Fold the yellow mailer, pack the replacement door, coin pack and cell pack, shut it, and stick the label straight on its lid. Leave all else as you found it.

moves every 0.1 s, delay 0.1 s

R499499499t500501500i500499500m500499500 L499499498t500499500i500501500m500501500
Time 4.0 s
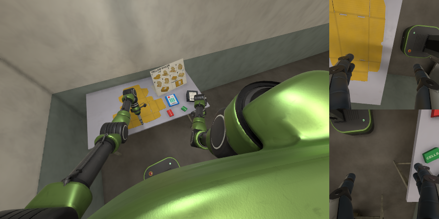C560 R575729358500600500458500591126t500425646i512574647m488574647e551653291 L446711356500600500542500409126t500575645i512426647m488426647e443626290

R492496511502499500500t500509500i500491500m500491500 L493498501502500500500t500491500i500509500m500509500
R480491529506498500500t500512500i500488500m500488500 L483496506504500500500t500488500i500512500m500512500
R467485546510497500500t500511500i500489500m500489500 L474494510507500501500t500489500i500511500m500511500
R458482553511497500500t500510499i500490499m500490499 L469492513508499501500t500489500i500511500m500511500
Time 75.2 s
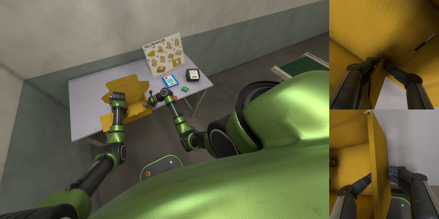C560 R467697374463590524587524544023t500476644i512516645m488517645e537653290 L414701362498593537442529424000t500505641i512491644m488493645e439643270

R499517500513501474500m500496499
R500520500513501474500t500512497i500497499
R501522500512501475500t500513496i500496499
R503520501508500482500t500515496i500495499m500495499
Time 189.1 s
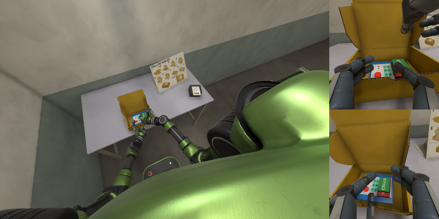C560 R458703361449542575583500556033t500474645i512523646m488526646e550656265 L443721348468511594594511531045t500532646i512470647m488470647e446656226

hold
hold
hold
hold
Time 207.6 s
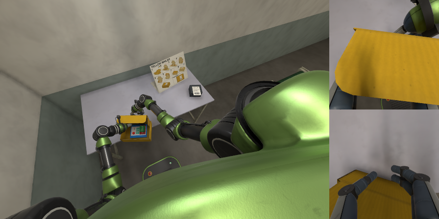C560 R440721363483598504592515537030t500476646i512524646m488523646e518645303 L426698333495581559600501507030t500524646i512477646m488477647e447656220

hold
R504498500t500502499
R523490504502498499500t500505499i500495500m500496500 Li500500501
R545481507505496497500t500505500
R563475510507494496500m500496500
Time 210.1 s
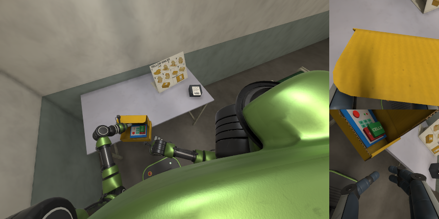C560 R479714301491572569538439569019t500481645i512518646m488517646e574652267 L425698333495581559600501507030t500524646i512477647m488477647e447656221

R436537478511487495500
R432537487510489495500
R433536493509490496500
R449528502506492497500
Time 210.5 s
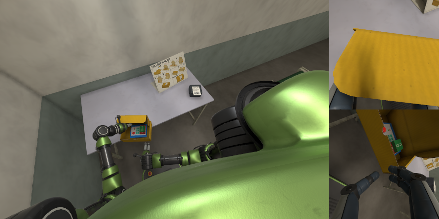C560 R459727294485563577524427564019t500481645i512518646m488517646e551656269 L425698333495581559600501507030t500524646i512477647m488477647e447656221

R470517512503495498500
R489509521
R498504526
R502503526500499500500
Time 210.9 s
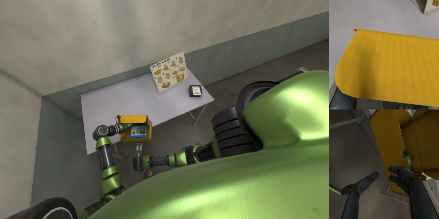C560 R449732297483560578519424562019t500481645i512518646m488517646e543656269 L426698333495581559600501507030t500524646i512477647m488477647e447656221

R503501524500497501500
R504500522500496500500
R505500521500495500500
R505499521500495500500
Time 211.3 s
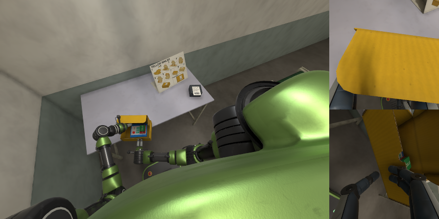C560 R449733305481560578518424563019t500481645i512517646m488517646e543656269 L425698333495581559600501507030t500524646i512477647m488477647e447656221

R505499521500495501500m500501501
R504499521500494501500
R504500521500494500500m500502501
R504500521500494500500
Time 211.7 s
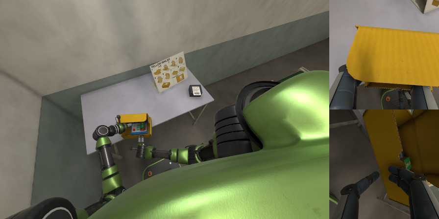C560 R450733312476560576514424564019t500481645i512518646m488517646e546656269 L425698333495581559600501507030t500524646i512477647m488477647e447656221

R503500521500494500500 L501499499
R503499523501494500500 L501493494
R503499526501493500500 L502484488
R503499528501493500500 L502476483
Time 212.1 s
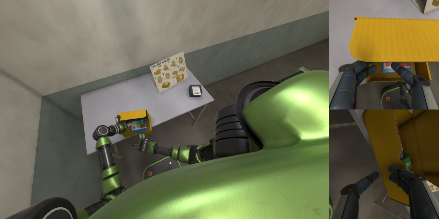C560 R451733320470560574509424565019t500481645i512518646m488518647e547656269 L425697332495581559600501507030t500524646i512477647m488477647e448656220

R502500529500492500500 L502473480
R501500529500492500500 L496473483
R501499530500492500500 L489475486
R500499530500492500500 L480477491
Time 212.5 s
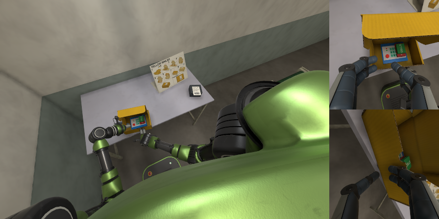C560 R451733328464560572504424565019t500481645i512518646m488518647e546656269 L426690327495581559600501507030t500524646i512477647m488477647e449656217

R499499530500493500500m500502500 L476478494
R498500530500493500500 L473479495
R498500530500492500500 L473480496
R498500530500492500500m500502501 L472480496
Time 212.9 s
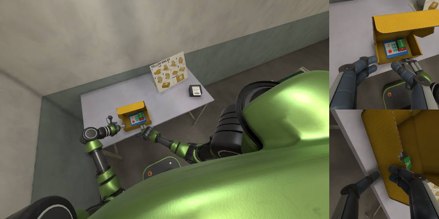C560 R450733338458560568498424565020t500481645i512518646m488518646e543656271 L419683325495581559600501507030t500524646i512477647m488477647e448656219

R497499529500492500500 L473480496
R498499522 L480484497
R499499513501497500500
R500499504 L496496499
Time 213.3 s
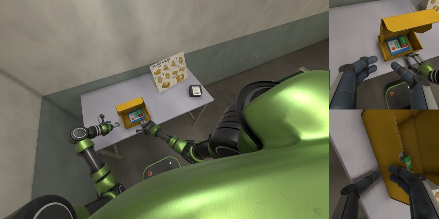C560 R449733347453560564493424565020t500481645i512518646m488519647e539656274 L410677323495581559600501507030t500524646i512477647m488477647e445656224

hold
hold
Rm500499500
hold
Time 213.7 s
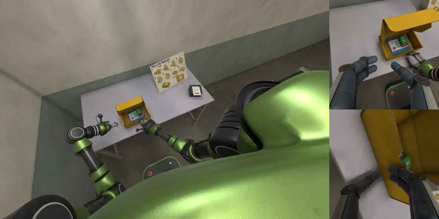C560 R449733348452560564492424564020t500481645i512518646m488519647e538655275 L409676323495581559600501507030t500524646i512477647m488477647e445656224

hold
L502499499
L502499499
hold
hold
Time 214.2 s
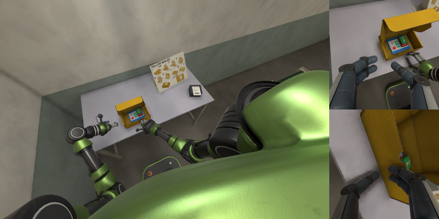C560 R449733348452560564492424564020t500481645i512518646m488518647e538655275 L409676323495581559600501507030t500524646i512477647m488477647e445656224

L513496519498495500500
L525492539495489499500
L535488556493484498500
L538488561492482497500
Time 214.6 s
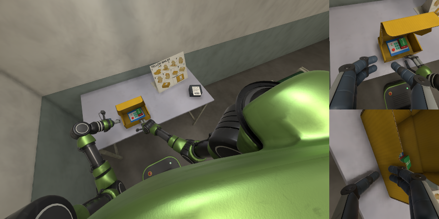C560 R449733349452560564492424564020t500481645i512518646m488518647e539656275 L414675333491584554599501516030t500524646i512477647m488477647e443656229

L534491565493483497500
L528494567494485498500
L520498570496488498500
L514501571497491498500
